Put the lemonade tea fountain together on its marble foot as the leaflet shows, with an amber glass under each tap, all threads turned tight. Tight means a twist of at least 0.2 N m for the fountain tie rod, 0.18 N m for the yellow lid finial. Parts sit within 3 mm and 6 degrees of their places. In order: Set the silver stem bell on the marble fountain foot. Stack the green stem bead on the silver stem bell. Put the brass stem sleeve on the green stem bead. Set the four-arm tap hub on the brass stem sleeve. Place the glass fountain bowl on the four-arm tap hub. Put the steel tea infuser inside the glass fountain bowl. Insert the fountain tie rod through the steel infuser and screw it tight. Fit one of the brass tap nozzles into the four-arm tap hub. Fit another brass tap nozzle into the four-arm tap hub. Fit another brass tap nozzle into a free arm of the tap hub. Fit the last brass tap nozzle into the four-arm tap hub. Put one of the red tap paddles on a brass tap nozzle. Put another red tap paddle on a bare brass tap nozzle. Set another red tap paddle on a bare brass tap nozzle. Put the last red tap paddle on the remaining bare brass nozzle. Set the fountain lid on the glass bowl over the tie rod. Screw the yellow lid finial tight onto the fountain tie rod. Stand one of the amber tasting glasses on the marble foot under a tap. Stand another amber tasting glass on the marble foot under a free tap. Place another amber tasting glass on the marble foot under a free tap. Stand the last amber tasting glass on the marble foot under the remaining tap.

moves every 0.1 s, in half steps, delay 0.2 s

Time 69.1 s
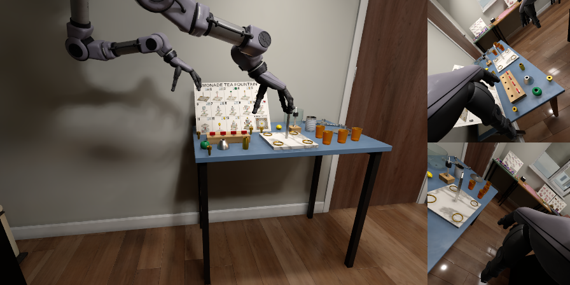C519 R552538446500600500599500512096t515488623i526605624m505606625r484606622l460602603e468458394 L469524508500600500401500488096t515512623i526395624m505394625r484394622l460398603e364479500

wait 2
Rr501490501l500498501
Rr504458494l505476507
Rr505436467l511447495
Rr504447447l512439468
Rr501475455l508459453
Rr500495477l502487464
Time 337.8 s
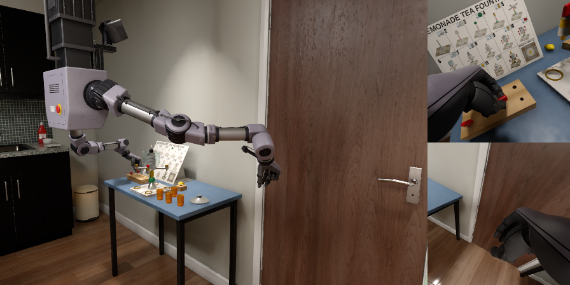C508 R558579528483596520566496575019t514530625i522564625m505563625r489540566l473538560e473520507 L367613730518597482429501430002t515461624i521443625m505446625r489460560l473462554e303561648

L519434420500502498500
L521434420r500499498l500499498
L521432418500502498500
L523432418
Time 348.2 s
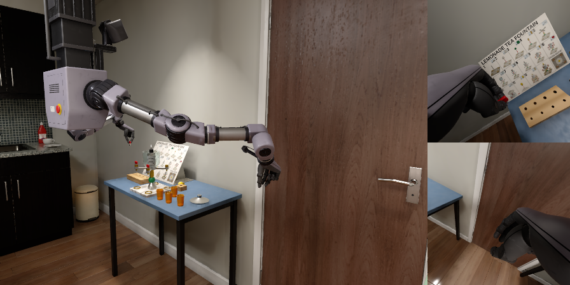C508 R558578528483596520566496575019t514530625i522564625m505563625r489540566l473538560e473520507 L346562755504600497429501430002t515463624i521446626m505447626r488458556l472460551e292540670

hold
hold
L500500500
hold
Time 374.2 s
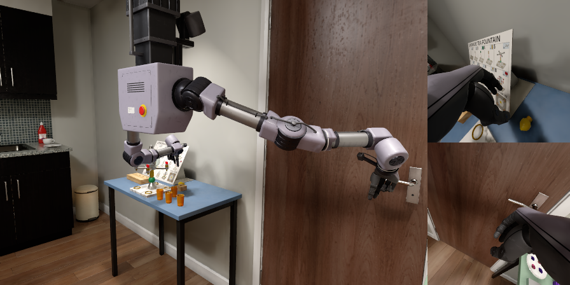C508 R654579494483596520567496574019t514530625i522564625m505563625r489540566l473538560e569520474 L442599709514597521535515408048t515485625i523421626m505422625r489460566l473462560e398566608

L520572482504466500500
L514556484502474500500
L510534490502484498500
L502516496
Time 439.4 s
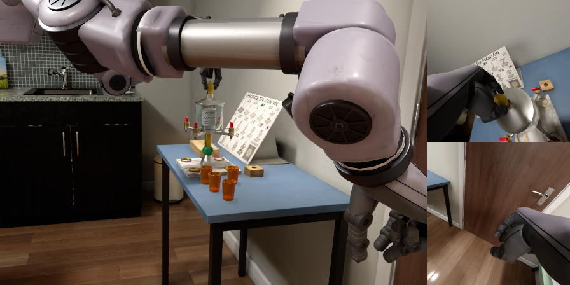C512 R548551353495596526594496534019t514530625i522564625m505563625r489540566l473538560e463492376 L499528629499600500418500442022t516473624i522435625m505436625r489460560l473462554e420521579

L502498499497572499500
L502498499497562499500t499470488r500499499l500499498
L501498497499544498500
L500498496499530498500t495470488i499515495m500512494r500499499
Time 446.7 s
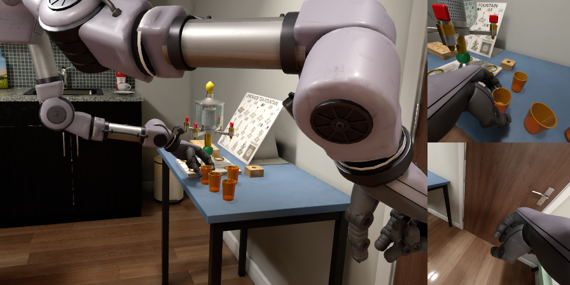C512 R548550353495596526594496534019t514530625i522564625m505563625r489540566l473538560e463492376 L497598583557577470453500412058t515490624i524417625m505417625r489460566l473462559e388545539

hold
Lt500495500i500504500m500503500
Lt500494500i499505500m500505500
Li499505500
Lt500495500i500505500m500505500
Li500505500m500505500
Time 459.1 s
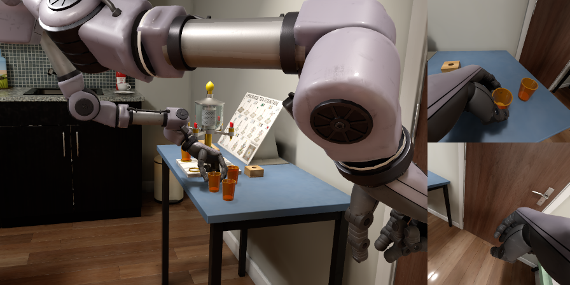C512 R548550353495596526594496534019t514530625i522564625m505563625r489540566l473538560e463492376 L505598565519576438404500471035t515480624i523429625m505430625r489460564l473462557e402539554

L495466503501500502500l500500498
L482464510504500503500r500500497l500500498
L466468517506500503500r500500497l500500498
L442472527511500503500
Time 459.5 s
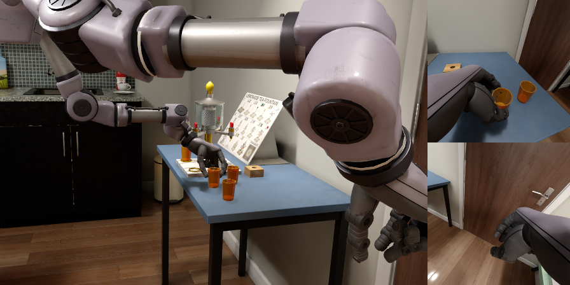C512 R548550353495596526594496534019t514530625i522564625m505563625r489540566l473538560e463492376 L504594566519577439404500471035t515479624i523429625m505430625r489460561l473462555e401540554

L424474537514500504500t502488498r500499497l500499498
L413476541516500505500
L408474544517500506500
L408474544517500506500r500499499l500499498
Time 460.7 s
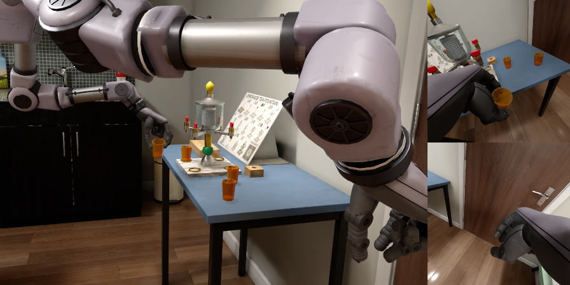C512 R548550353495596526594496534019t514530625i522564625m505563625r489540566l473538560e463492376 L452577592510595470405500469035t515479624i523429625m505430625r488458556l472461551e349535574

L416476542515500506500
L438482532511500503500
L459486520508500502500
L482494508
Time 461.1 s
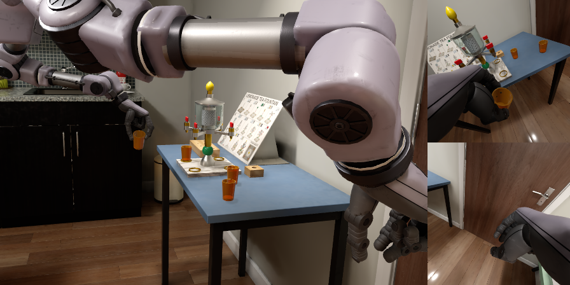C512 R548550353495596526594496534019t514530625i522564625m505563625r489540566l473538560e464492376 L434572601506598481405500468034t515479624i523429625m505430625r488458556l472461551e329512593

hold
hold
hold
hold
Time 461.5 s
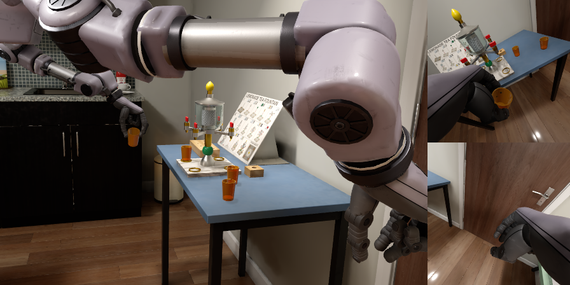C512 R548550353495596526594496534019t514530625i522564625m505563625r489540566l473538560e463492376 L431571603506598483405500468034t515479624i523429625m505430625r488458556l472461551e327497602

B501505500
B504513500
B506522500
L500498504 B509531501
B511539501
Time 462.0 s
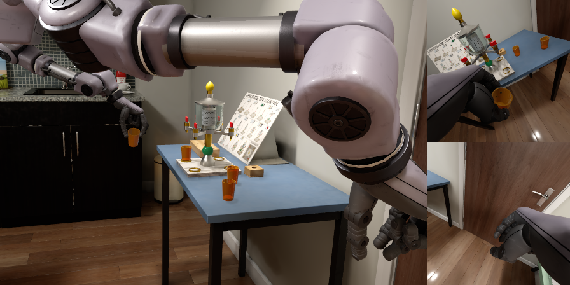C512 R548550355495596526594496533019t514530625i522564625m505563625r489540566l473538560e463492378 L431572605506598483405500468034t515479624i523429625m505430625r488458556l472461551e327498604

B514547500
B515554500
B517560500
B518563501
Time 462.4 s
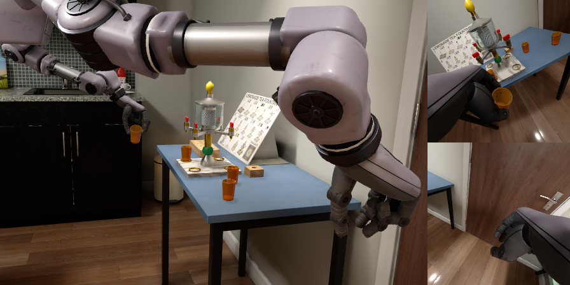C512 R547550371495596526594496534019t514530625i522564625m505563625r489540566l473538560e463492394 L430571621506598483405500468034t515479624i523429625m505430625r488458556l472461551e326498620

B519567501
B519568501
B520568500
B520569500
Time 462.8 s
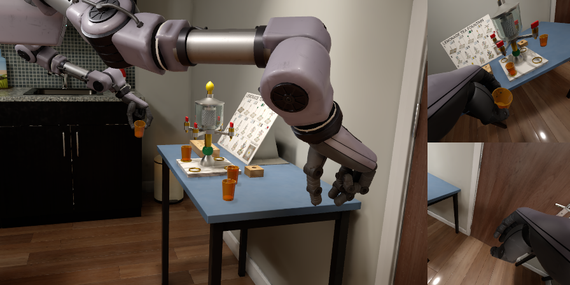C512 R546550399495596526594496534019t514530625i522564625m505563625r489540566l473538560e462492422 L428571649506598484405500468034t515479624i523429625m505430625r488458556l472461551e324498647

B519566501
B518564501
B517559500
B515553500
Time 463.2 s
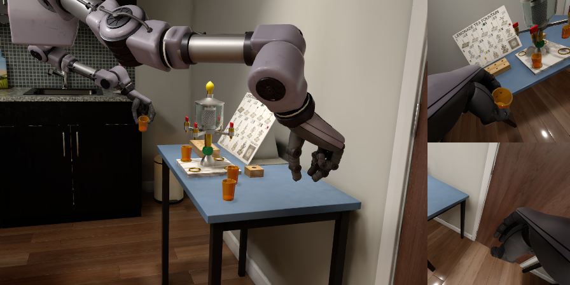C512 R545550429495596526594496534019t514530625i522564625m505563625r489540566l473538560e460492451 L427571679506598484405500468034t515479624i523429625m505430625r488458556l472461551e323498677

B513548500
Lt500488497r500499500l500499500 B511540501
B509531501
B507523500
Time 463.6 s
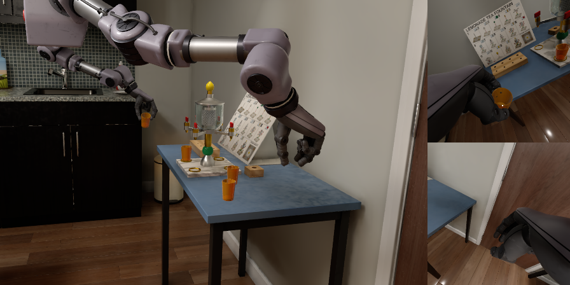C512 R544550453495596526594496534019t514530625i522564625m505563625r489540566l473538560e459492475 L425571703506598483405500468034t515479624i523429625m505430625r488458556l472461551e321498701

B504514500
hold
hold
hold
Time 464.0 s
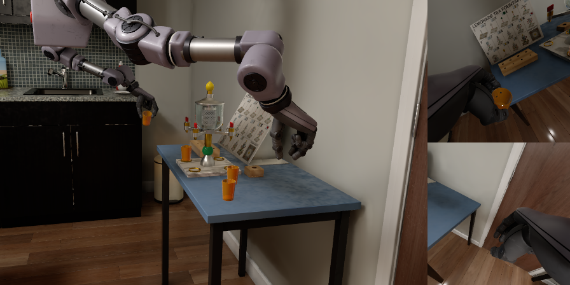C512 R543551465495596526594496534019t514530625i522564625m505563625r489540566l473538560e459492486 L425571714506598484405500468034t514479624i523429625m505430625r488457556l472460551e321498712

hold
hold
hold
L519502494497502499500t502488498
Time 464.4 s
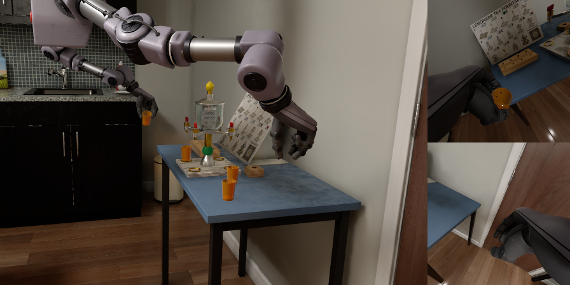C512 R543550464495596526594496534019t514530625i522564625m505563625r489540566l473538560e459492486 L424571713506598484405500468034t514479624i523429625m505430625r488457556l472460551e321498712

L543506488495506498500
L573512476490510499500
L590514469487514498500
L603512464485516497500
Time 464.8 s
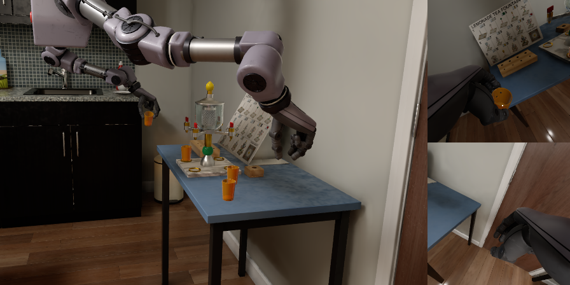C512 R543551464495596526594496534019t514530625i522564625m505563625r489540566l473538560e459492486 L430572712506598481405500470034t515479624i523429625m505430625r488457556l472460551e326514702

L608514463485518497500
L606514464486518496500
L602514462486516496500
L599514457485516497500
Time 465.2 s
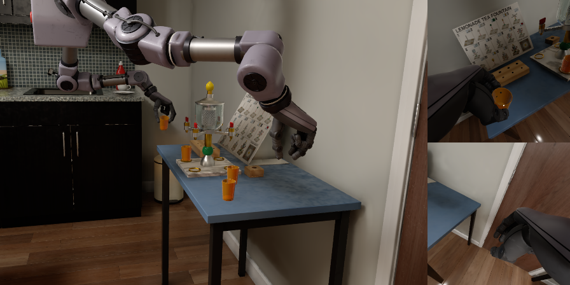C512 R544550464495596526594496534019t514530625i522564625m505563625r489540566l473538560e459492486 L449575705505595471402499480034t515479624i523429625m505430625r488457556l472460551e345532690

L598514450485516497500
L594514443486516499500
L591514436486516499500
L585516430486516499500
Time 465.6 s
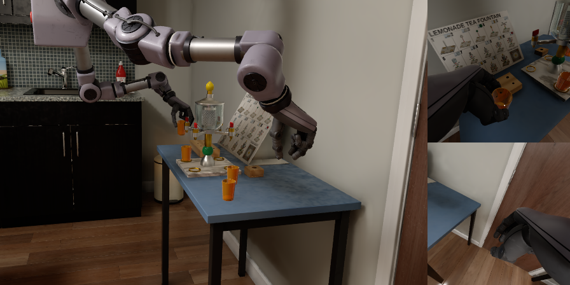C512 R543550464495596526594496534019t514530625i522564625m505563625r489540566l473538560e459492486 L470578695503591459400499492034t515479624i523429625m505430625r488457556l472460551e371541680

L578516425484514500500
L574516418485514502500
L573516417485516502500
L571514417487516501500
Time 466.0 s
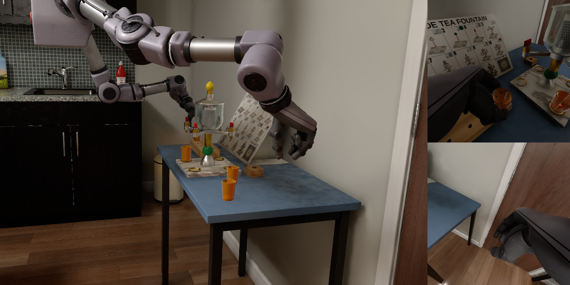C512 R543550464495596526594496534019t514530625i522564625m505563625r489540566l473538560e459492486 L488581680497586449400499504034t515479624i523429625m505430625r488457556l472460551e393539670

L571514417487516501500
L565514423487514501500
L556516432488512500500
L534522458493506499500
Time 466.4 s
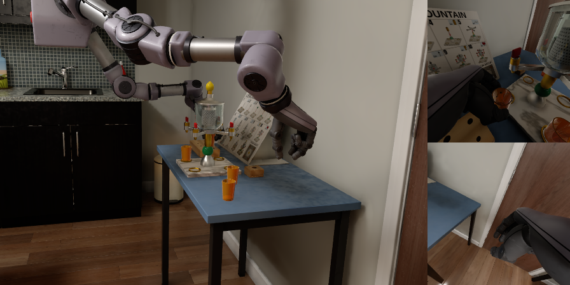C512 R543550464495596526594496534019t514530625i522564625m505563625r489540566l473538560e459492486 L502584662490580441401499516034t515479624i523429625m505430625r488457556l472460551e411533663

L515526482
L503520496500500500500
hold
L501502502500500500500
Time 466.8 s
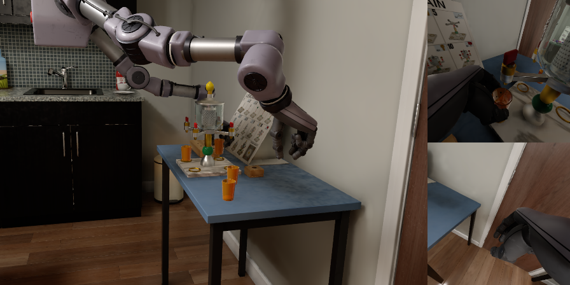C512 R543550464495596526594496534019t514530625i522564625m505563625r489540566l473538560e459492486 L510588652486576437402501522034t515479624i523429625m505430625r488457556l472460551e424524662

hold
hold
hold
hold
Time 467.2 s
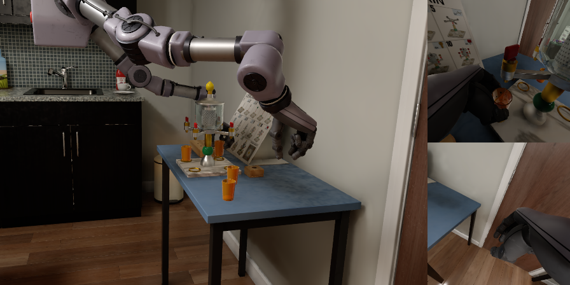C512 R543550464495596526594496534019t514530625i522564625m505563625r489540566l473538560e459492486 L510590652486576437402501522034t515479624i523429625m505430625r488457556l472460551e425522663

L500502500
L500506500503500501500
L500510500506500499500
L500510500506500499500
L500512500
L503510501
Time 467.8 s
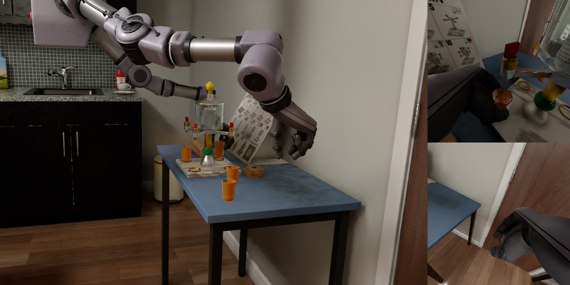C512 R543550464495596526594496534019t514530625i522564625m505563625r489540566l473538560e459492486 L510591652486578439402500522034t515479624i523429625m505430625r488457556l472460551e425523662

L501512502
L500510500
L500506500
hold
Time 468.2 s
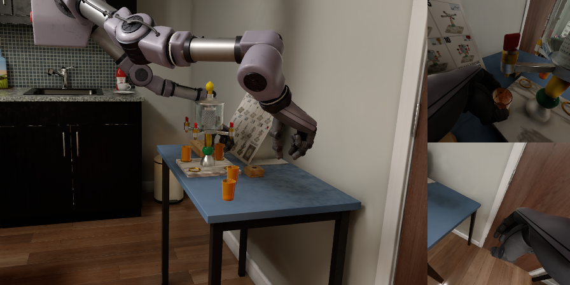C512 R543550464495596526594496534019t514530625i522564625m505563625r489540566l473538560e459492486 L511593652486578439402500522034t515479624i523429625m505430625r488457556l472460551e426521663

hold
R494510515503500501500t501499500i500501500m500502500 Lt502491499i500505499m500503499
R489520534508500502500t501495500i500505500m500505500 Lt500497500i500502500m500501500
R478536560515502506500t500492500i501508500m500509500 Lt499500500i500499500m500499500
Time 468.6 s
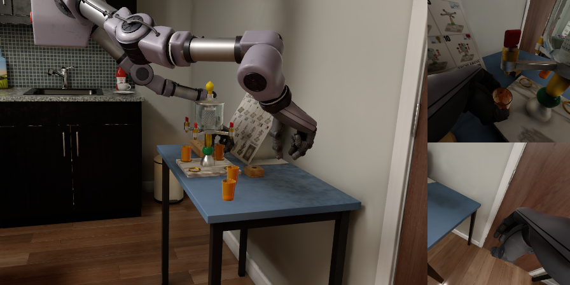C512 R543550464495596526594496534019t514530625i522564625m505563625r489540566l473538560e459492486 L511594652486578439402500522034t515479624i523429625m505431625r488457556l472460551e427520663

R474542576518502508500t500489500i501510500m500511500 Lt499500500
R469548585519500510500t500489500i501511500m500511500 Lt500501500i500499500m500499500
R470550590521500509500t500488500i501511500m500511500 L500502500i500499500m500499500
R470550587522502506500t500491500i501509500m500508500 Lt500503500i500497500m500497500
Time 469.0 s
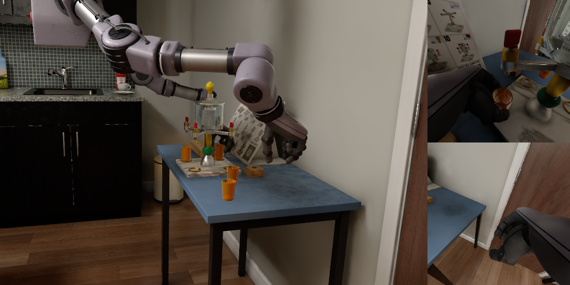C512 R540557475492594534594497533034t515523625i523571625m505571625r489540566l473538560e450498482 L511594652486578439402500522037t515481624i523428625m505429625r488457556l472460551e427520663

R469550588522502506500m500505500 L501498502t500506500i501493500m500492500r500501503l500501502
R469550588521502509500 L500488509t500506500i501493500m500492500r500501505l500501504
R472550586521502509500 L503476519t500503500m500494500r500501505l500501504
R471552589521502509500 L504468528t500501500m500497500r500501505l500501505
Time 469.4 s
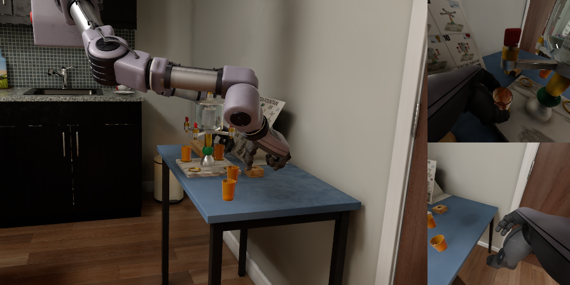C512 R533567495487587548595497532056t515511625i524583625m505582625r489540566l473538560e442506482 L511594652486578439402500522043t515483624i523425625m505426625r488457557l472460551e427520663

R470550590520502507500 L503464535r500501505l500501504
R470550590520500507500 L494458547r500501504l500501504
R470550587520500507500 L482458558r500501503l500501502
R471550584518502508500 L460468568
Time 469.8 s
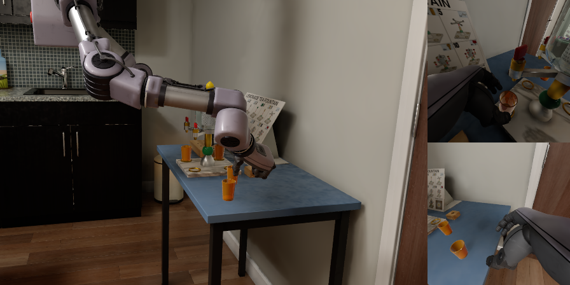C512 R527577514482578560595498530058t515511625i524583625m505583625r489540566l473538560e437514486 L511588657486579440402500522052t515487624i523420625m505420625r489459563l473461557e425521665

R473546579518502508500 L441480571
R478536560515500506500 L425492571
R486524542509500504500 L420500571
R493512520 L418506570
